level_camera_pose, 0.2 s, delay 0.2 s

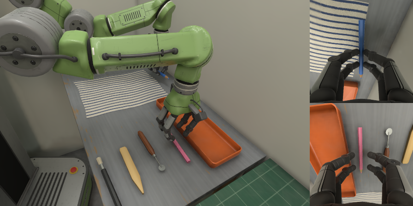R 93 392 378, 0 100 0, -90 0 -43, 29, tips 18 -22 146, 18 22 146, -18 22 146, -18 -22 146. L 43 390 747, 1 100 0, 77 -1 64, 7, tips 18 11 146, 18 -12 146, -18 -12 146, -18 12 146. Base. Camera 448, 5 61 79, 100 -7 0
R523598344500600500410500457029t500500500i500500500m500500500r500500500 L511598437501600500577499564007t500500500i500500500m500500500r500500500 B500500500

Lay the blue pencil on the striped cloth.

L490599423500600500586500552000t500491497i500511495m500512495r500488495
